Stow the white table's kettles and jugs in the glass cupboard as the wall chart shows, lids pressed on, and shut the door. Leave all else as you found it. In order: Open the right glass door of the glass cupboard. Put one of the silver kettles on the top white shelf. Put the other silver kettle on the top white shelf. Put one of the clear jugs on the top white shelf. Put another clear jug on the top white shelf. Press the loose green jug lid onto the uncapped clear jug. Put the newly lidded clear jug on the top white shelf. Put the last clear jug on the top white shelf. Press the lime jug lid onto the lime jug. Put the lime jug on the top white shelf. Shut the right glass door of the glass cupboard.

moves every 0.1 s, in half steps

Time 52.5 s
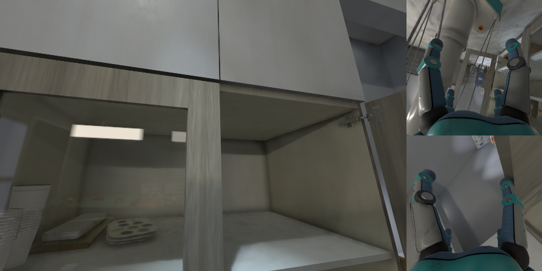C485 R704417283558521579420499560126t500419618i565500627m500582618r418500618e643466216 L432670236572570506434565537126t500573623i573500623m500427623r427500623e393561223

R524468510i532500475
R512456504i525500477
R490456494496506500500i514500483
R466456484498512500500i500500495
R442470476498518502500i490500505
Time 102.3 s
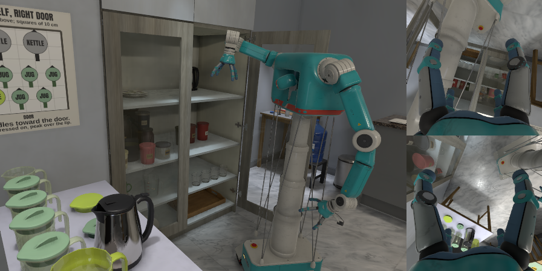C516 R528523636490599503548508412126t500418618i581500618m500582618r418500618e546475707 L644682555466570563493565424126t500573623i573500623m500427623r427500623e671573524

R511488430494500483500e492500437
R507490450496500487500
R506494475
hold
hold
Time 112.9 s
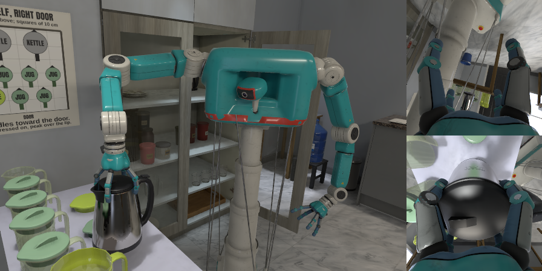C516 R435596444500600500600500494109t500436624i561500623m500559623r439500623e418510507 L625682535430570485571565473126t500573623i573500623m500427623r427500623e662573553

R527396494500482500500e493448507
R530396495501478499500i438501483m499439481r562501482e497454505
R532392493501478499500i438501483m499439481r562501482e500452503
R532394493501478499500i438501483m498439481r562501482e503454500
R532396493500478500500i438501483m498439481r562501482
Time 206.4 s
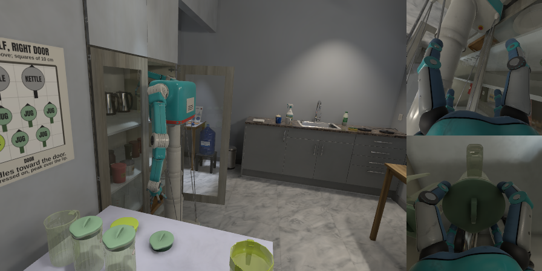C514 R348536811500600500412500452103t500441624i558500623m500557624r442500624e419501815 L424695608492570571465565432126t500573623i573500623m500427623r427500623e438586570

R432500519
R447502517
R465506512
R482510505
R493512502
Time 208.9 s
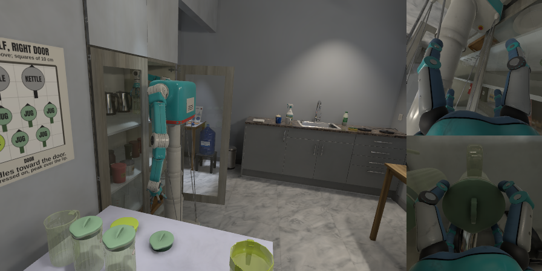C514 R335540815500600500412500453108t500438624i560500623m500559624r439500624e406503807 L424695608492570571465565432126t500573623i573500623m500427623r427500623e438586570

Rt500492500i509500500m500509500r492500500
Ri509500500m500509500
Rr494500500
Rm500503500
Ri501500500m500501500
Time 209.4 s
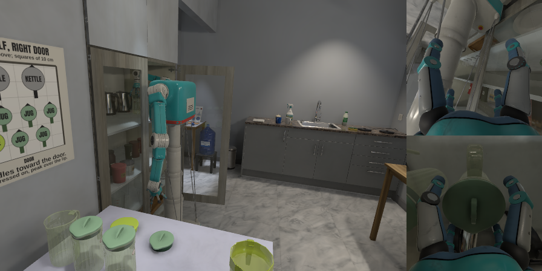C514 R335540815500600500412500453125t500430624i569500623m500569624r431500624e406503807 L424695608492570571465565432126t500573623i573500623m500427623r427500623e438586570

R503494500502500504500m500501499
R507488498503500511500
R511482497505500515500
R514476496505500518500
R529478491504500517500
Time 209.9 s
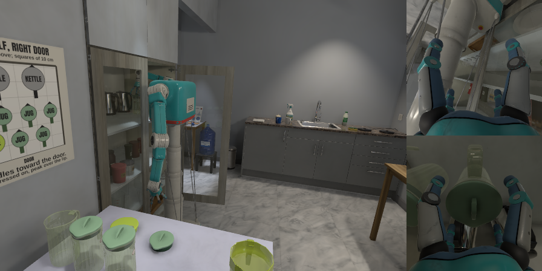C514 R336537815490599503412493452126t500430624i570500623m500570623r430500624e413503812 L425695608492570571465565432126t500573623i573500623m500427623r427500623e438586570

R556486483502500513500
R581490473503500508500
R594492464503500506500
R591494450
R578496441497498494500
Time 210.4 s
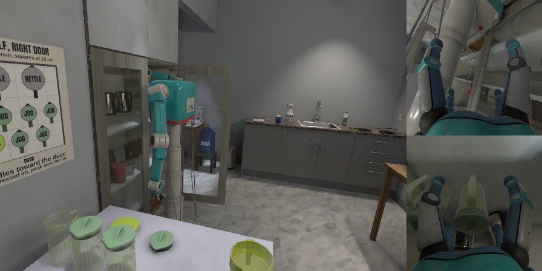C514 R356535807482598506413487452126t500430624i570500623m500570623r430500624e434501821 L425695608492570571465565432126t500573623i573500623m500427623r427500623e438586570

R558498445497498492500
R542500457497500492500
R525498472
R511498488
hold
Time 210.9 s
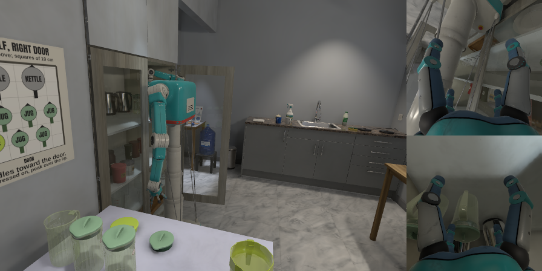C514 R366535797486599504413490452126t500430624i570500623m500570623r431500624e439499821 L425695608492570571465565432126t500573623i573500623m500427623r427500623e438586570

R500498500
hold
B497500502
B490500506
B481500513
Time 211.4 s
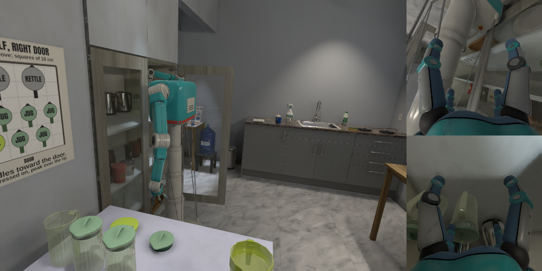C514 R366535797487599504413490452126t500430624i570500623m500570623r431500624e440499821 L426696608492570571466565432126t500573623i573500623m500427623r427500623e441586569

B471500519
B462500524
R507496498 B454501530
R501498499 B447501536
B441500543
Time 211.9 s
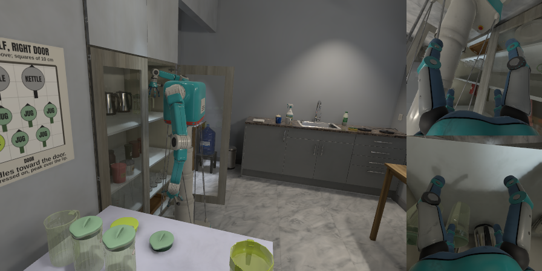C514 R380535785486599503418490444126t500430624i570500623m500570623r431500624e450499817 L457695603485570570472565429126t500573623i573500623m500427623r427500623e470586566

B436500549
R503496500 B432500552
B430500556
L503498500 B430500560
R499498498 B432499562
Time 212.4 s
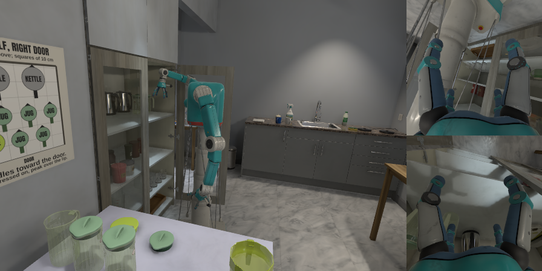C514 R403535770486599501426490434126t500430624i570500623m500570623r431500624e467499811 L503696600476570567481565426126t500573623i573500623m500427623r427500623e520586565

B434498564
B438498561
R499498503 B443498554
B450498550
B458498545
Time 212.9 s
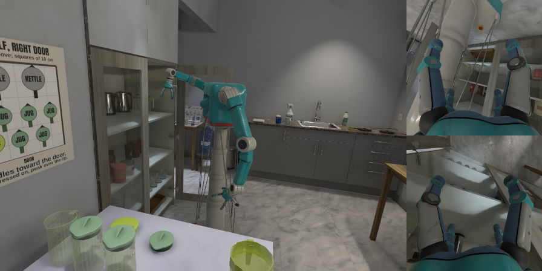C514 R420535756486599499436490424126t500430624i570500623m500570623r431500624e478499805 L544695602466570563492565424126t500573623i573500623m500427623r427500623e567586570

L497498499 B466497537
R496500500 B475497528
R499500503 B485497519
B494497511
R496500500 L496498500 B495496512
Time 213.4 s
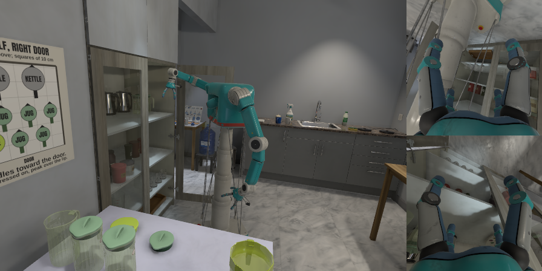C514 R425535749486599498441490420126t500430624i570500623m500570623r431500624e480499802 L558695603462570561497565424126t500573623i573500623m500427623r427500623e586586574

B491496521
R500498500 B486496532
B481497541
B476498550
R499498498 B472498561
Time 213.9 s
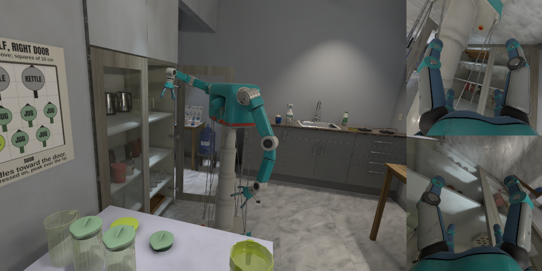C514 R423535737486599496451490413126t500430624i570500623m500570623r431500624e472499796 L574695608455570556507565424126t500573623i573500623m500427623r427500623e606586583

B469498571
R502498500 L502498501 B467499576
B466500580
R500498500 B466501587
Re500496498 B466501592
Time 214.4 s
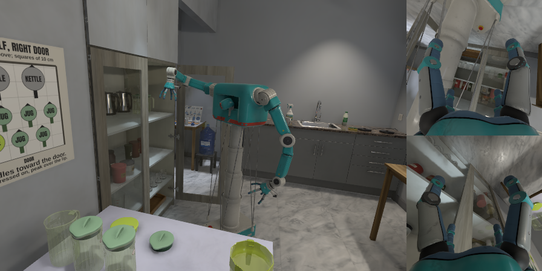C514 R429535709488599493476490403126t500430624i570500623m500570623r431500624e461499781 L608696625442570542526565429126t500573623i573500623m500427623r427500623e642586606

L500498498 B467501592
R500498502500498500500 B469502589
B473503584
B477503580
B480502569
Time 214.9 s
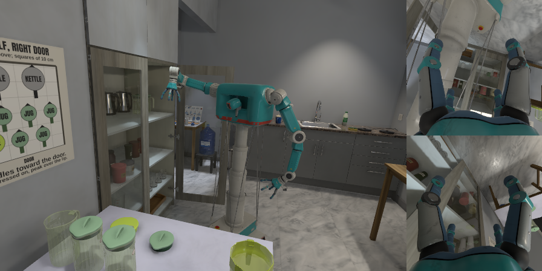C514 R438535688490599491497490401126t500430624i570500623m500570623r431500624e454499763 L630696642435570529540565435126t500573623i573500623m500427623r427500623e670586634

B484502553
R498498508 B490504537
R497498503500502500500 L498498499
B502504513
R498500499 L497498497 B509504513
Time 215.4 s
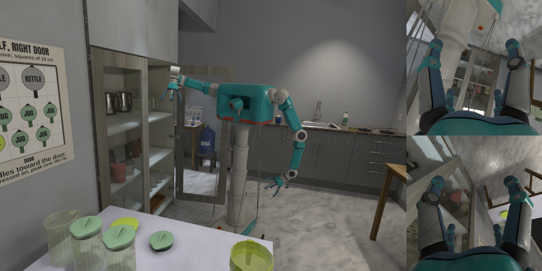C514 R441535673491599490508490401126t500430624i570500623m500570623r431500624e449499751 L637696650432570521548565441126t500573623i573500623m500427623r427500623e678586646

R497500501 B517504513
B524504513
B531503514
B537502519
B544503527
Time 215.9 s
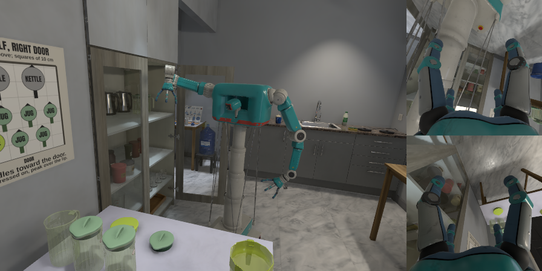C514 R435535645492599489518490402126t500430624i570500623m500570623r431500624e437499726 L632696641430570514553565446126t500573623i573500623m500427623r427500623e674586643

R499498497 B550503535
L501498498 B555503538
B559503543
B563503549
B567504550
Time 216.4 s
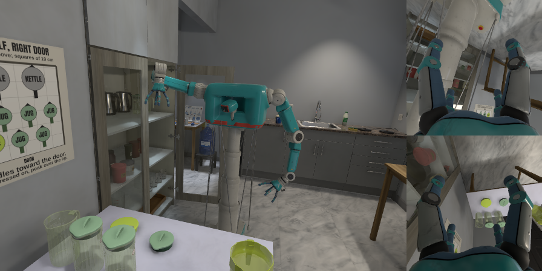C514 R430535592494599487536490407126t500430624i570500623m500570623r431500624e418499673 L625695624428570501562565456126t500573623i573500623m500427623r427500623e666586634

L501498498 B569504552
R503498495 B571504556
B572505557
R500498500 B573506555
B572506553
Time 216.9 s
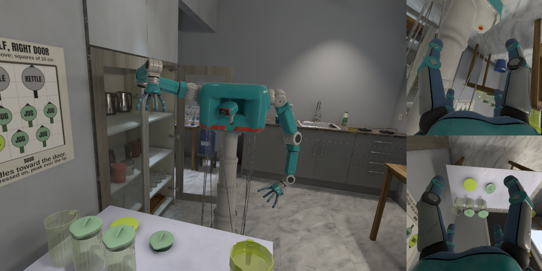C514 R438535525497599486556490418126t500430624i570500623m500570623r431500624e407499602 L619695602430570485571565472126t500573623i573500623m500427623r427500623e657586622

B570506551
B568507548
B566508542
B563509537
B560508533
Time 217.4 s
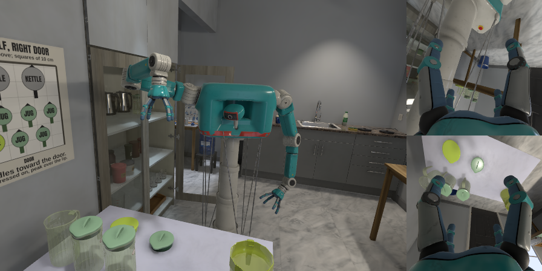C514 R459535466500599486573491433126t500430624i570500623m500570623r431500624e411499534 L619695583435570470575565489126t500573623i573500623m500427623r427500623e651586610

B555509528
R497498504 B550509521
B545510516
R500496504 B540510511
L500498500 B533510506
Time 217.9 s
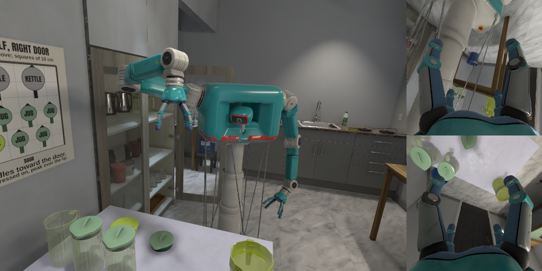C514 R478535431502599487582491444126t500430624i570500623m500570623r431500624e423499489 L620695569440570461576565500126t500573623i573500623m500427623r427500623e648586600

B526511499
B520511492
B513512486
hold
hold
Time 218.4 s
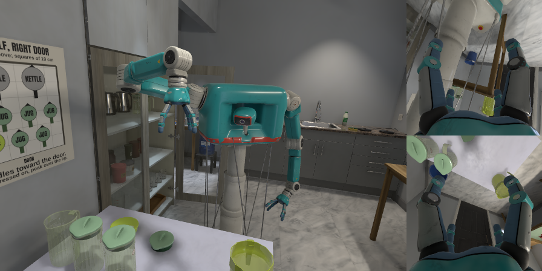C514 R480535425502599486582491444126t500430624i570500623m500570623r431500624e425498479 L622695563440570461576565500126t500573623i573500623m500427623r427500623e649586594

hold
hold
hold
R488520496502502499500 B500500500
R473544496502504499500
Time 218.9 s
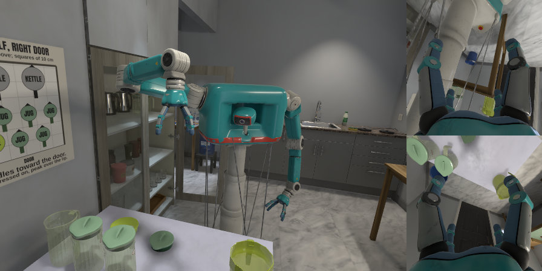C514 R478538425502599487581491443126t500430624i570500623m500570623r431500624e424499481 L622695563440570461576565499126t500573623i573500623m500427623r427500623e650586593

R458564497503508501500
R451576491504510500500
R452588482504510500500 L499498498
R449590484504508500500
R446588489504508500500
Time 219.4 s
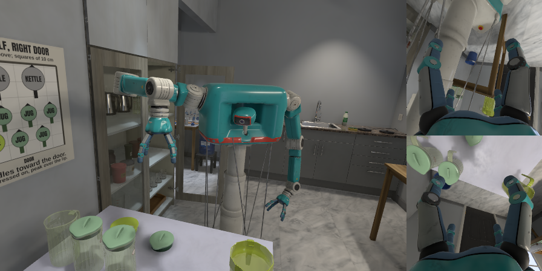C514 R465561422501600491576494436126t500430624i570500623m500570623r431500624e420504485 L621695563440570461576565499126t500573623i573500623m500427623r427500623e650586593

R445586491504510500500
R448588488504510500500
R447590486504510500500
R447588486504510500500
R446588489504510500500
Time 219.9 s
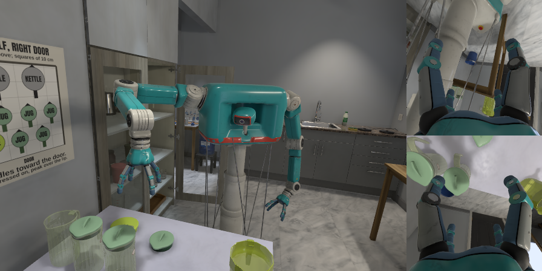C514 R451585419500600496570497429126t500430624i570500623m500570623r431500624e419512485 L621695563440570461576565499126t500573623i573500623m500427623r427500623e650586593

R446588489504510499500e506534489
R448588488504510500500
R450582487503510501500 L500498500
R453578488503508501500
R462560491502508499500
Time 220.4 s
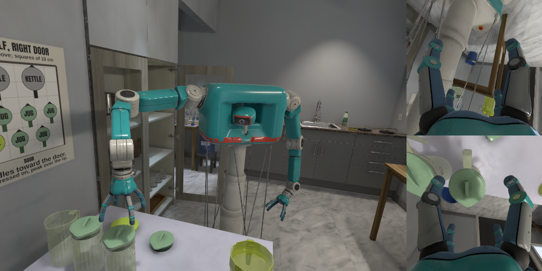C514 R437608415500600500564500423126t500430624i570500623m500570623r431500624e422523481 L621695563440570461576565500126t500573623i573500623m500427623r427500623e650586593

R473542496502506499500
R485520499
hold
R498498501
hold
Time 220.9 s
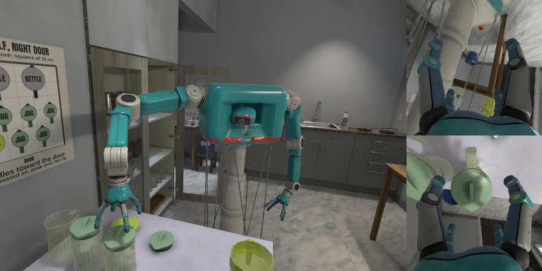C514 R435613415500600500562500422126t500430624i570500623m500570623r431500624e423527480 L621695563440570461576565500126t500573623i573500623m500427623r427500623e650586593

R499500503
R499518503
R495538504
R495550504
R495552504
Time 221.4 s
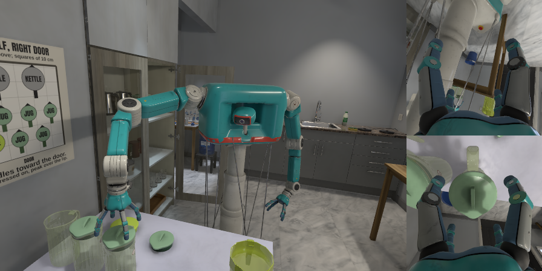C514 R434620416500600500562500422126t500430624i570500623m500570623r431500624e425532479 L621695563440570461576565500126t500573623i573500623m500427623r427500623e649586593

R497544503
R499534503t500504499i496500500m500495500r503500499
R500528500t500511499i488500500m500487500r511500499
R500526500t500511499i488500500
R498516501t500509500i489500500m500488500r511500500
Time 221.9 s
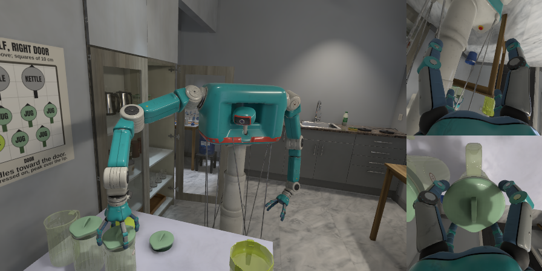C514 R434630416500600500562500422107t500439623i561500623m500560623r439500623e428538478 L621695563440570461576565500126t500573623i573500623m500427623r427500623e649586593

R501504502t500496500i499500500m500488500r512500500
Rt500498501i496500501m500496501r504500501
Rt500505502i488500501m500489501r511500501
Rt500512502i478500501m500482501r519500501
Rt500513502i478500500m500479500r521500500
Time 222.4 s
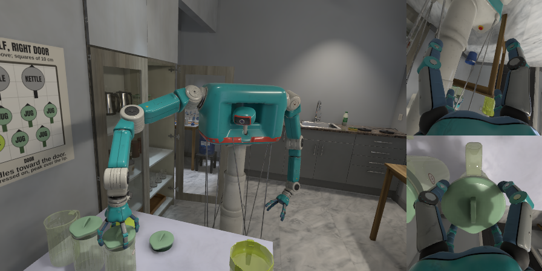C514 R434631416500600500562500422103t500438624i558500623m500554623r444500623e428539478 L621695563440570461576565500126t500573623i573500623m500427623r427500623e649586593

hold
Rm500481499
hold
hold
R500472500
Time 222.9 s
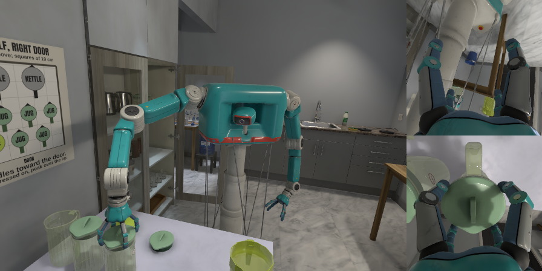C514 R434631416500600500562500422102t500438624i558500623m500554623r444500623e428539478 L621695563440570461576565500126t500573623i573500623m500427623r427500623e649586593

R500444500
R505418502e476442509
R513404506500498500500
R525398514
R539402519500498500500
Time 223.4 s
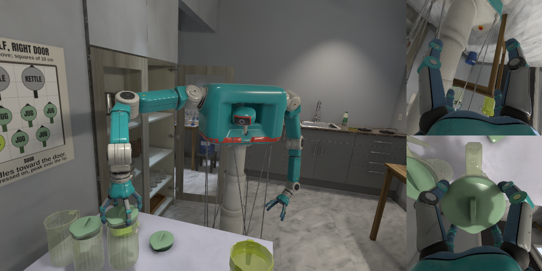C514 R437608418500600500563500422102t500438624i558500623m500554623r444500623e422525482 L621695563440570461576565500126t500573623i573500623m500427623r427500623e650586593

R548408524500496500500
R552410525
R555410526502496499500
R555410526502496499500
R553412527500496500500
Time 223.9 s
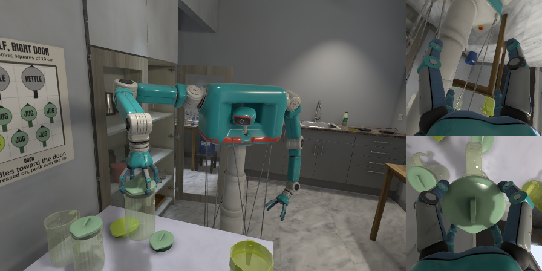C514 R451584424500600500566500425102t500438624i558500623m500554623r444500623e418512486 L621695563440570461576565500126t500573623i573500623m500427623r427500623e650586593

R553410527500496500500
R553410527502496499500
R555410526502496499500
R554412524500496500500
R552412525500496500500e509472495
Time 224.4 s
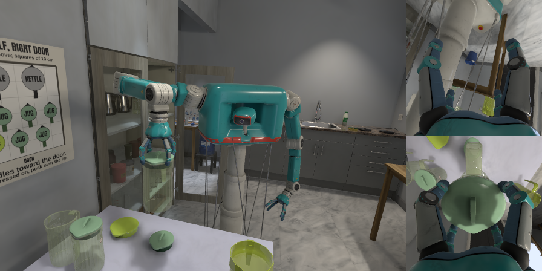C514 R466561431499600500569500427102t500438624i558500623m500554623r444500623e419504487 L621695563440570461576565500126t500573623i573500623m500427623r427500623e650586593

R553412527499496498500
R553412527502496499500
R552416525502496499500i478499500m500482500r520499500
R547424521500496500500
R537438518
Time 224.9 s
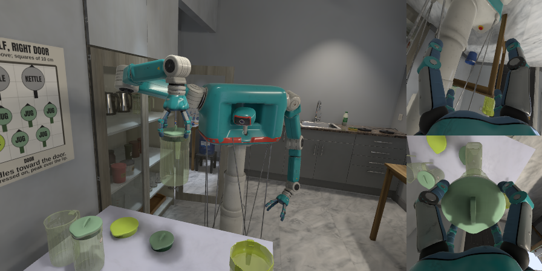C514 R479539437499600500572500430102t500438624i558500623m500554624r444500623e423499483 L621695563440570461576565500126t500573623i573500623m500427623r427500623e650586594

R527454513500498500500 L500498500
R514474508i478499500r520499500
Ri478499500r520499500
Ri478499500r520499500
Ri478499500r520499500
